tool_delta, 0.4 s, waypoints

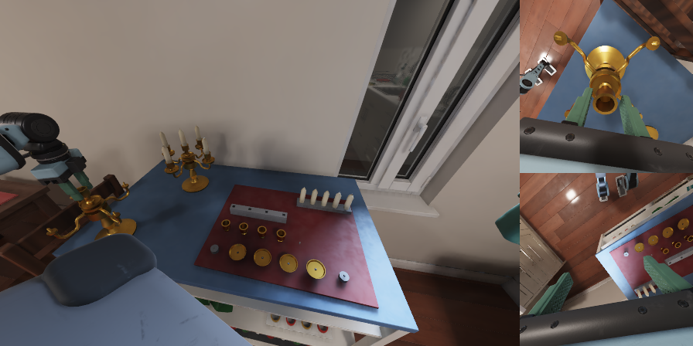R 250 110 52, 0 100 0, -86 0 50, 110. L -556 368 403, -1 100 0, -22 -1 98, 43. Base. Head 30 36. Camera 589, 0 59 80, 100 0 0

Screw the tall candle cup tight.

R500500500 L500500500501501399500
